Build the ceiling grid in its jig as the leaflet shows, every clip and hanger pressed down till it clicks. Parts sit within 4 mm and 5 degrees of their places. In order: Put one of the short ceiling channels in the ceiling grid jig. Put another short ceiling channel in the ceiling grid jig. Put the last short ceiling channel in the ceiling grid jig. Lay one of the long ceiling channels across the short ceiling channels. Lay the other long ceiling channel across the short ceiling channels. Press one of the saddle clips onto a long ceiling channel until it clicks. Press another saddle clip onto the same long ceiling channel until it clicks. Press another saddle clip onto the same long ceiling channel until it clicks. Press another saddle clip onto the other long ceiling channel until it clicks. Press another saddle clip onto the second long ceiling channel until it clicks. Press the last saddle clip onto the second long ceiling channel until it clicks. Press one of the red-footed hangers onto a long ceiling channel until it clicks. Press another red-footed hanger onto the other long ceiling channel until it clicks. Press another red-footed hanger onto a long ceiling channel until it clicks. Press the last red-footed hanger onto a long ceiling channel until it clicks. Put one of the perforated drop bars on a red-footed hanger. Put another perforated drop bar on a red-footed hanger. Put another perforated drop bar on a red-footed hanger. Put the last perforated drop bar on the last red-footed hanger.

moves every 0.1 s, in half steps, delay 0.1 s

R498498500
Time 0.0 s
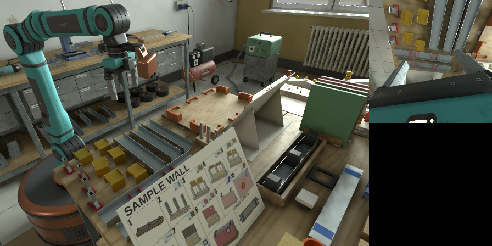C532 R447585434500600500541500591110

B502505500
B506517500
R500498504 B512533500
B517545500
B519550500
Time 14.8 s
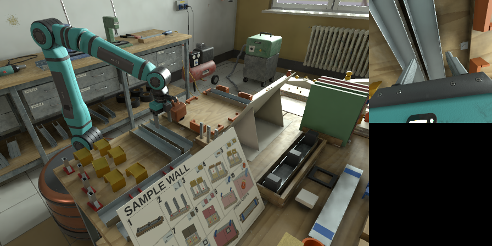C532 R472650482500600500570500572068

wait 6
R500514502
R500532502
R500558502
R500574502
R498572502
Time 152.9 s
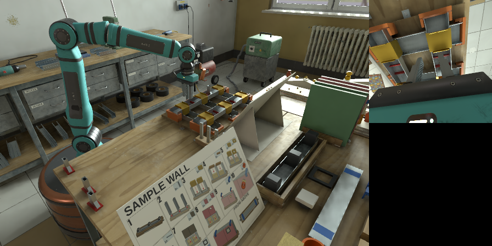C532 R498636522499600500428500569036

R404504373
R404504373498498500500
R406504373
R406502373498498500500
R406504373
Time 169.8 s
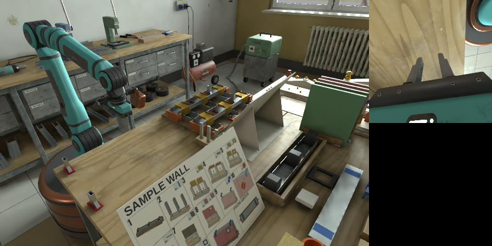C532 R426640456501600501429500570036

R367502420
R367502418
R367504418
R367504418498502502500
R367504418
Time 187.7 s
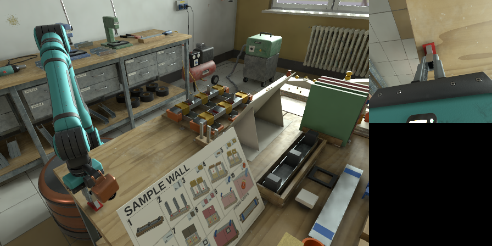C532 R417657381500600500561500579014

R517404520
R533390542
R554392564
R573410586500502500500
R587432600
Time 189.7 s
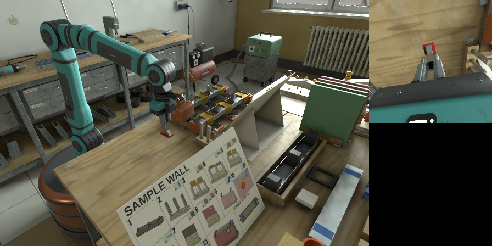C532 R482632452499600499566501575014

R603496618502504500500
R603498618
R603498618
R603498618502504498500
R603498616
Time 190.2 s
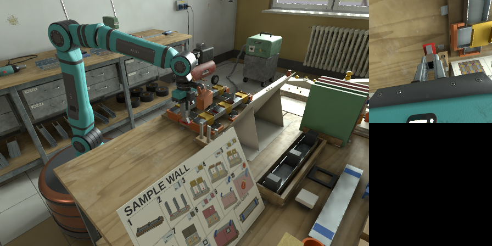C532 R502631474499600500568501574014

R603498616
R603498616500502500500
R603502616500502500500
R601504616
R594508609502502498500
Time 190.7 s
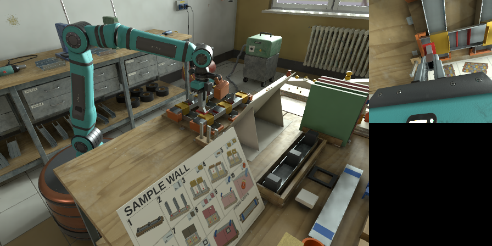C532 R522631497499600499569501572014

R584512596502502498500
R561520571
R540528545
R519524522
hold
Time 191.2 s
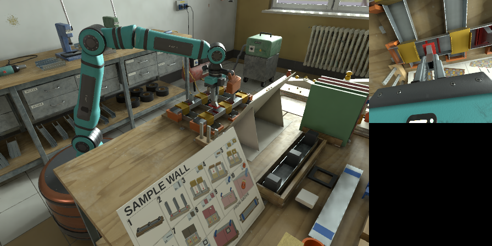C532 R537635512500600500570500572014

hold
hold
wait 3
R496498497
hold
hold
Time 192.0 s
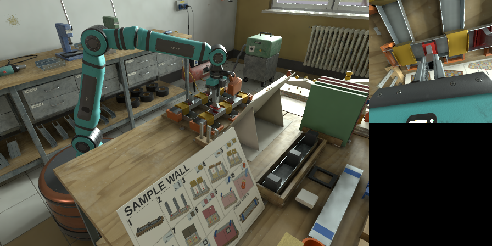C532 R537637513500600500570500572014

R496496497
hold
R498496498
hold
R498500500
R498510500
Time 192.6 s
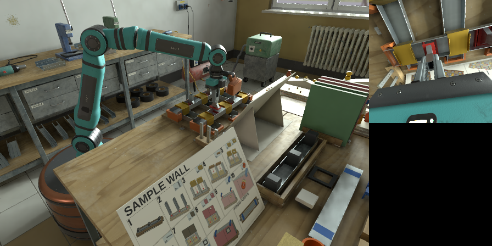C532 R537637513500600500570500572014

R496522500498500500500
R496532499
R496536499
R498534498
R498534498
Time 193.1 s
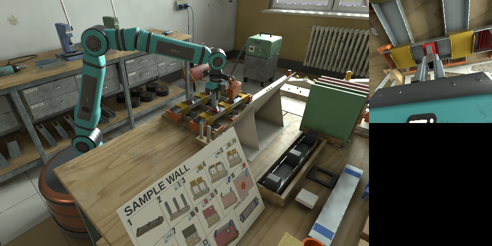C532 R537642513500600499570501572014

R498534500
R498532500
R498530500
R498526498
R498526498
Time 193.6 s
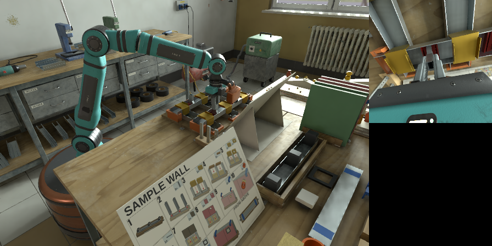C532 R537647513500600500570500571014

hold
hold
hold
R498514498
R498504498
R498498498
R498492498
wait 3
R496494499
R496496499500500500512
hold
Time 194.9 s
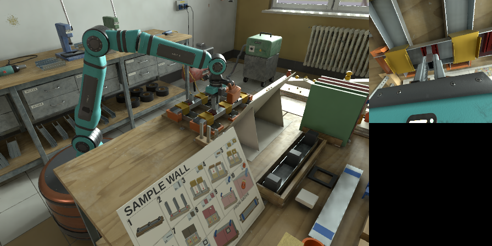C532 R537647513500600500570500571014

hold
hold
R498496500
R498484500
R498466498
R498444496
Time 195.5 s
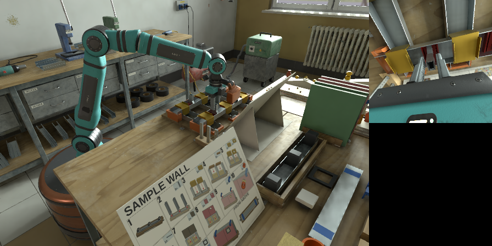C532 R537646513500600500570500571026

R495430489500500500495
R484434466
R470446439
R456460409
R448470386500498500500
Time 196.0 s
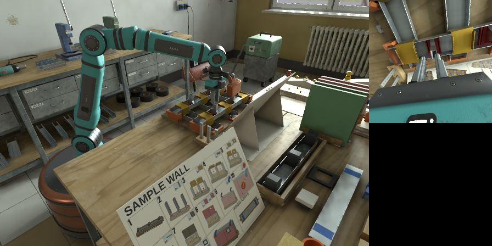C532 R535635507500600500570500571021

R442478374
R441484368
R439488368
R442492370
R445498380500500500500
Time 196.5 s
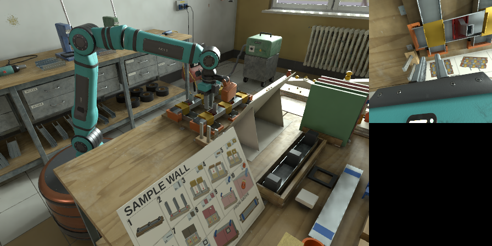C532 R524632483500600500569500572021

R453504395
R465516426
R478526454
R487522479
R495514491
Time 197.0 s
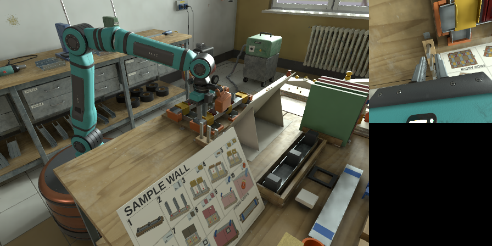C532 R516634467500600500569500572021

hold
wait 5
R498498502
hold
hold
R498508502
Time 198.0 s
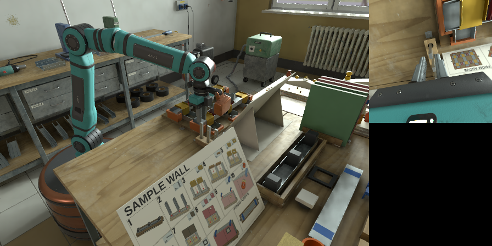C532 R516636466500600500569500572021

R498520502
R498536502
R498548500
R498548500
R498542500
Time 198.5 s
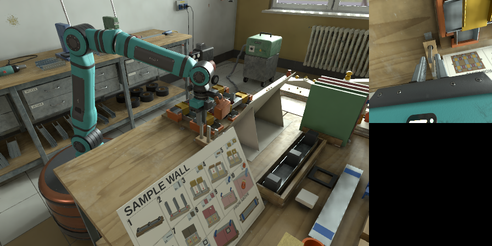C532 R516643466500600500569500572021

R498526500
hold
hold
R498498500500502500479
R498498500
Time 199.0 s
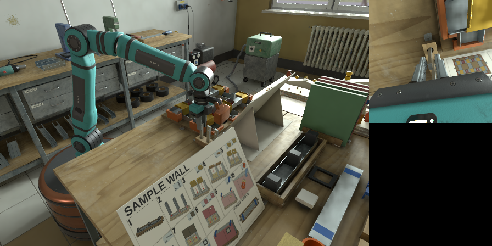C532 R516646466500600500569500572008

hold
hold
R498496500
R498482500
R498464500
R498434500
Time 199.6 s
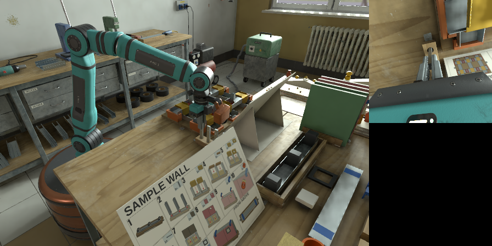C532 R516645466500600500570500572007

R499410504
R503398526
R506400552
R513414587500498500500
R518430613
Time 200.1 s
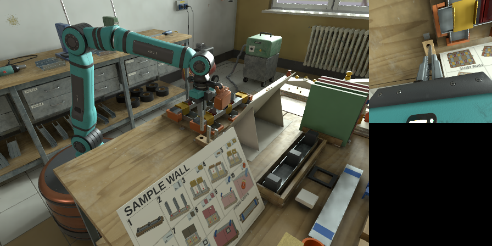C532 R517628472500600500570500572007

R520446631
R521458638
R520468643
R522474644
R522476644
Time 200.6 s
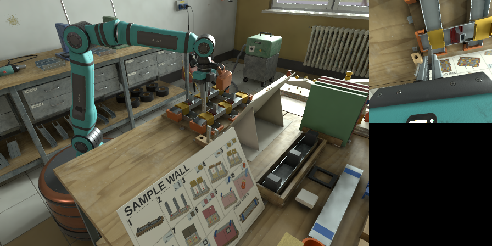C532 R522620498500600499569501572007

R522478644
R520478645502498500500
R520478645
R522478644
R522480644
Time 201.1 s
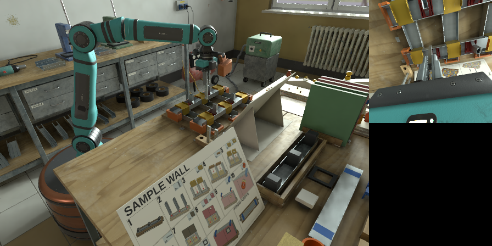C532 R527616526500600500569501573007

R522480644
R522480644
R522480644
R522484642
R518490633
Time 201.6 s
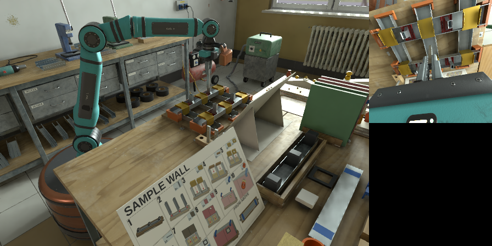C532 R532613554500600500569501573007

R514498617
R511512585
R507520554
R503520524
hold
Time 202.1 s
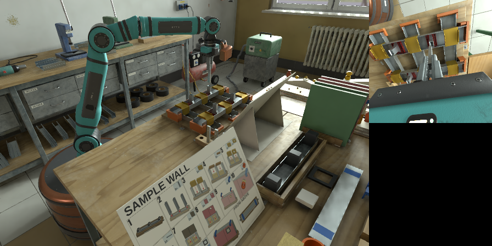C532 R534615571500600500569500573007

hold
R496498500500498500500
hold
hold
R498510498500502500500
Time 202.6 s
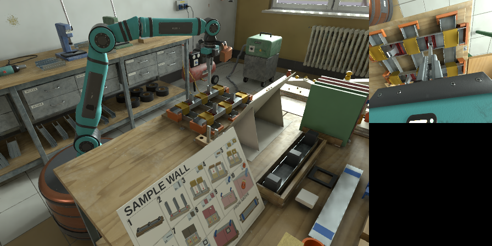C532 R534616571499600500568500573007

R498524498
R498536498
R498542498
R498542498
R498540498
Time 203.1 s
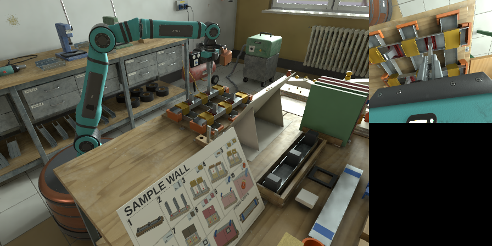C532 R534622571499600500569500573007

R498538500
R496534500
R496524500
hold
hold
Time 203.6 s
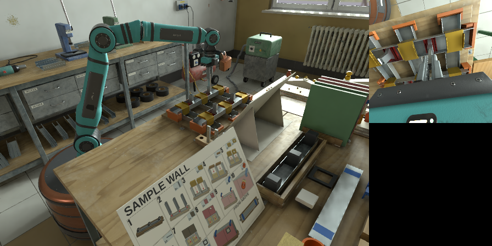C532 R534629571500600500569500573007

R498498498
hold
hold
R498498498500500500512
hold
hold
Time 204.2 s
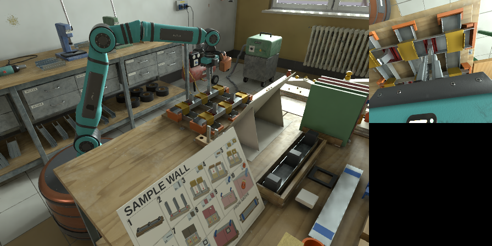C532 R534629571499600500569500573017

hold
R498488500
R498472500
R498452498
R497434494
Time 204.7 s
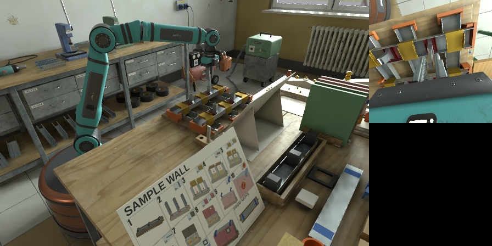C532 R535627571499600500569500573019

R495434474500500498503
R491450447
R489472411498500498500
R487490381498500498500
R487502361496500497500
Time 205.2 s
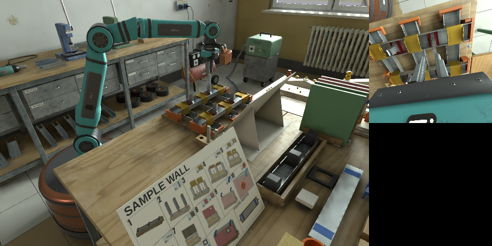C532 R534618563500600500569500572022

R484508353495500495500
R483512349495500495500
R483516349493500495500
R485516349493500495500
R485518349493500493500
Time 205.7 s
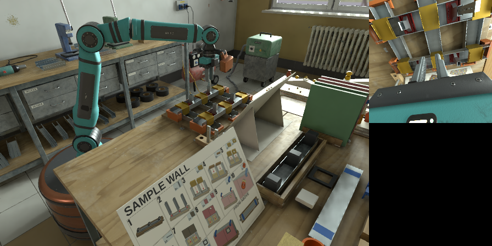C532 R531620535503600497569500572022

R485516349493502493500
R483514349493502493500
R483516349493500495500
R485518349493500495500
R485518349493500495500
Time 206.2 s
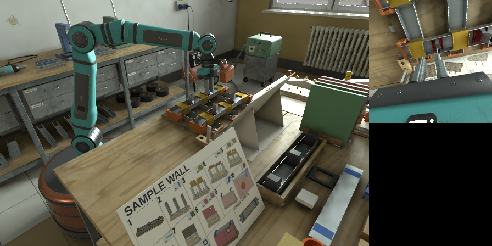C532 R528624506507600493569500572022

R485518349493500493500
R485518349
R483520349493500493500
R484522355
R485526365
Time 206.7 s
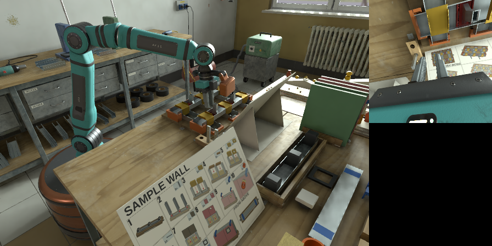C532 R526628477511599490569500572022

R488530391
R493536424498500498500
R495534458
hold
hold
